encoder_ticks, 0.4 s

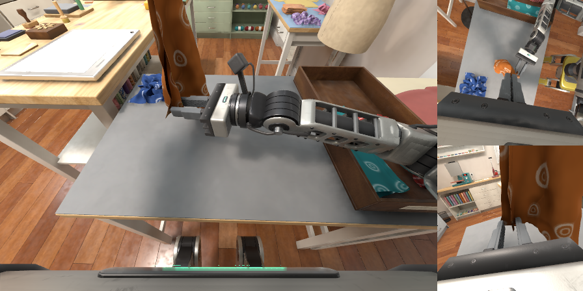R joints 60 38 -74 123 -130 20 16, 393 85 129, 28 95 -16, 96 -28 5, 24. L joints 131 25 -92 56 -45 106 -45, 459 112 394, -1 -42 -91, -100 2 0, 2. Torso joints 287. Base. Head 0 53. Camera 114 0 352, 61 0 -80, 0 -100 0
2734,2479,1203,3447,563,2275,2234,24,3535,2335,1002,2687,1539,3253,1541,2,287,0,0,2048,2049,2648

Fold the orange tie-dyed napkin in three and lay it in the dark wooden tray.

2736,2479,1201,3445,567,2273,2232,8,3535,2335,1002,2687,1539,3253,1541,6,287,0,0,2048,2048,2648
